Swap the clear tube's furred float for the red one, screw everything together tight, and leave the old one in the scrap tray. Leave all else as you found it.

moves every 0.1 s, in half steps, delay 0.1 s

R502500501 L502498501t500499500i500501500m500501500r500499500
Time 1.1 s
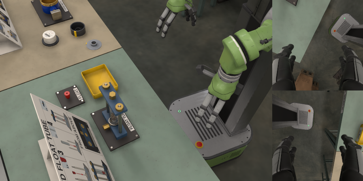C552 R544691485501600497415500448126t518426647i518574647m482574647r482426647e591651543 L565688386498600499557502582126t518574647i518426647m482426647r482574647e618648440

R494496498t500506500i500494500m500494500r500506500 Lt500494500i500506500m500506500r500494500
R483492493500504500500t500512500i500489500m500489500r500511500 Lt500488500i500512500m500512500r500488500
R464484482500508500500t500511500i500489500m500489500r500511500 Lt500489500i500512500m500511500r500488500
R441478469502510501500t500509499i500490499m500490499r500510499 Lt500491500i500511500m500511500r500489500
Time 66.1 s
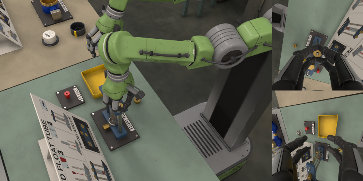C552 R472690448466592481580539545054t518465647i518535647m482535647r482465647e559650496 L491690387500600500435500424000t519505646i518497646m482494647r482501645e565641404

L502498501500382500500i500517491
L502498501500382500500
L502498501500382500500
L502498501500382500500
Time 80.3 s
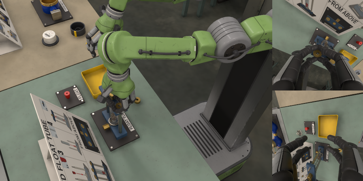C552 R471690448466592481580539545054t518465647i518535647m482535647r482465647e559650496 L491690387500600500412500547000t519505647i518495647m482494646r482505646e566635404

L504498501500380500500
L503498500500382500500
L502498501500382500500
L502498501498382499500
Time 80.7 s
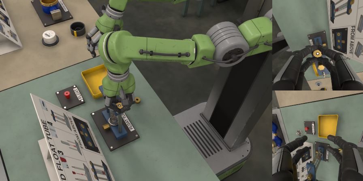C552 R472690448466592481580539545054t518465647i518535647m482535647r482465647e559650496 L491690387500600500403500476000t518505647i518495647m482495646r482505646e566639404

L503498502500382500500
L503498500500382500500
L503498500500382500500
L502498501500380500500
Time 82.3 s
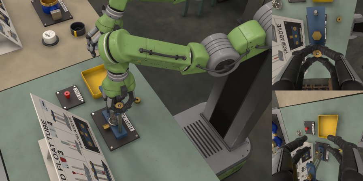C552 R471690448466592481580539545054t518465647i518535647m482535647r482465647e559650496 L491690387500600500585500552000t518505647i518495647m482495646r482505646e563649404

L504498501499442502500
hold
Lt500488494i500518491m500517491r500484492
hold
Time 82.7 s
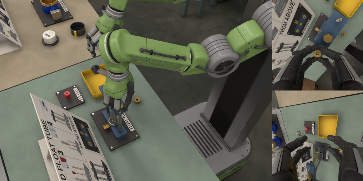C552 R472690448466592481580539545054t518465647i518535647m482535647r482465647e559650496 L491690387500600500553500585000t518505647i518495647m482495646r482505646e563650404

hold
Lt500487494
Li500519490r500483491
L504498501t500487493
Li500520490m500518490
Lr500482491
Li500519491m500517491r500483492
Lt499490495i500515492m500514493r500487493
L504498501500506500500t499493496i500512494m500510495r500490495
L504498501500516500500t500501498i500502497m500501498r500499498
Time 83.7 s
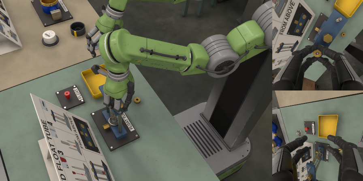C552 R472690448466592481580539545054t518465647i518535647m482535647r482465647e559650496 L491690387500600500553500585000t519505646i518494647m482494646r482505646e563650404

L504498501500550500500t500507500i500494499m500494500r500507500
L503498500500588500500t500508500i500493500m500493500r500508500
L503498500500610500500t500506501i500493501r500506501
L504498501500618500500m500496501e501484498
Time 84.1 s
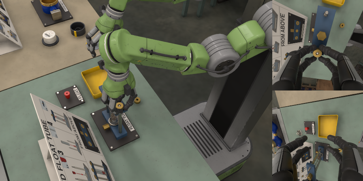C552 R472690448466592481580539545054t518465647i518535647m482535647r482465647e559650496 L491689387500600500584500555008t519512646i518489646m482489646r482511646e563649404

L504498501500618500500i500498500
L502498501500618500500
L502498501500618500500i500501500
L502498501500618500500
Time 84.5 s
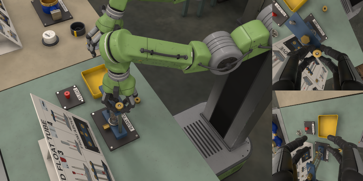C552 R472690448466592480580539545054t518465647i518535647m482535647r482465647e559650496 L491690387500600500597500474012t519513647i518486646m482486647r482513646e564647404

L503498500500618500500
L503498500500618500500
L503498500500618500500
L504498501500618500500
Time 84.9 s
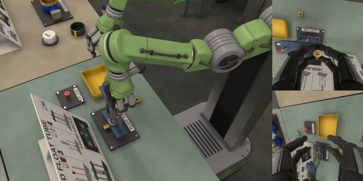C552 R472690448466592481580539545054t518465647i518535647m482535647r482465647e559650496 L491689387500600500555500416011t519514647i518487647m482486647r482513646e565645404

L504498501500618500500
L503498500500618500500
L502500501500618500500
L502498501500618500500
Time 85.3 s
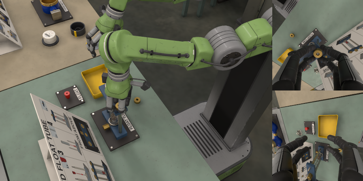C552 R472690448466592481580539545054t518465647i518535647m482535647r482465647e559650496 L491689387500600500465500406011t519514647i518487647m482486647r482513646e565642404

L503498500500618500500
L503498500500618500500
L503498500500618500500
L503498502502620501500
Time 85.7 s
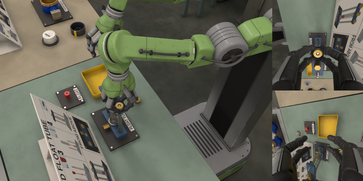C552 R472690448466592481580539545054t518465647i518535647m482535647r482465647e559650496 L491690387500600500407500463011t519514647i518487647m482486647r482513646e565639404

L503498502502618501500
L503498500500618500500e502476501
L503498500499618502500
L503498500500618500500
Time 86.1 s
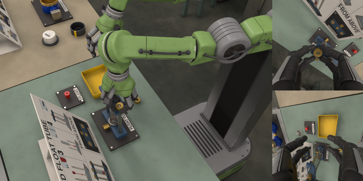C552 R472690448466592481580539545054t518465647i518535647m482535647r482465647e559650496 L491689387501600500411501545011t519514647i518487647m482486647r482513646e566635404

L503500500500618500500
L502498501502618501500
L503498502502618501500
L503496500500614500500
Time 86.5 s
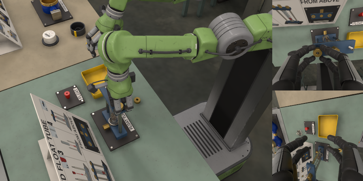C552 R472690448466592481580539545054t518465647i518535647m482535647r482465647e559650496 L491690387500600500473500596011t519514647i518487647m482486647r482513646e566631405

L503498500500580500500
L503498500500536500500
hold
hold
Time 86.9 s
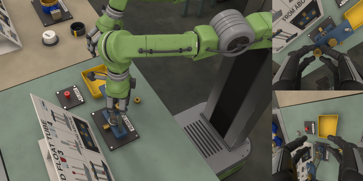C552 R472690448466592481580539545054t518465647i518535647m482535647r482465647e559650496 L491689387500600500519500598011t519514647i518487647m482486647r482513646e566629405

Lt500498500i500502500m500502500r500499500
Lt500495500i500505500m500506500r500495500
Li500505500
Lt500495500i500505500m500506500r500495500
Lt499500500i500500499m500505500r500495500
